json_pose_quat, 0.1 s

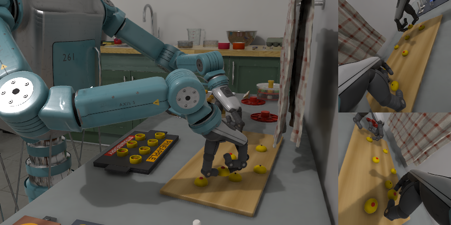R 630 -169 37, 0 0 -100, 75 66 0, 17, tips 16 21 107, 18 61 108, 7 43 71. L 584 97 38, -1 -1 -100, -81 58 0, 32, tips 15 -14 109, 16 -79 110, 7 -43 74. Base. Camera 724 -769 346, -33 90 -27, 94 35 -1
{"right": {"position": [0.630, -0.169, 0.037], "rotation": [0.002, 0.412, 0.911, 0.000], "gripper": 0.017, "thumb": [0.016, 0.021, 0.107], "index": [0.018, 0.061, 0.108], "middle": [0.007, 0.043, 0.071]}, "left": {"position": [0.584, 0.097, 0.038], "rotation": [0.003, 0.456, -0.890, 0.001], "gripper": 0.032, "thumb": [0.015, -0.014, 0.109], "index": [0.016, -0.079, 0.110], "middle": [0.007, -0.043, 0.074]}, "base": [0.000, 0.000, 0.000]}

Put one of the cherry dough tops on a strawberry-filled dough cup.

{"right": {"position": [0.583, -0.147, 0.041], "rotation": [0.003, 0.400, 0.917, -0.001], "gripper": 0.015, "thumb": [0.016, 0.021, 0.106], "index": [0.018, 0.059, 0.107], "middle": [0.006, 0.043, 0.071]}, "left": {"position": [0.603, 0.106, 0.038], "rotation": [-0.001, 0.459, -0.888, 0.000], "index": [0.015, -0.079, 0.109]}}
